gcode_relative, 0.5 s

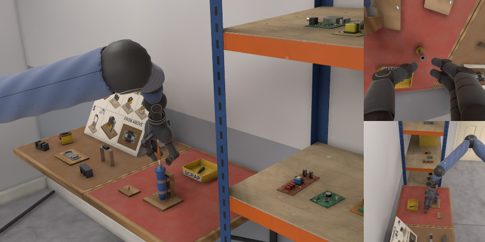R 770 -149 94, 19 33 -92, -35 90 25, 30, tips 0 -27 176, 15 26 178, -15 25 178. Base. Camera 91 -1566 800, 45 83 -34, 86 -50 -7

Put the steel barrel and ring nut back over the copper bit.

G91 G1 X0.8 Y1.8 Z-16.6 A0.0 B0.0 C0.0 S30.2
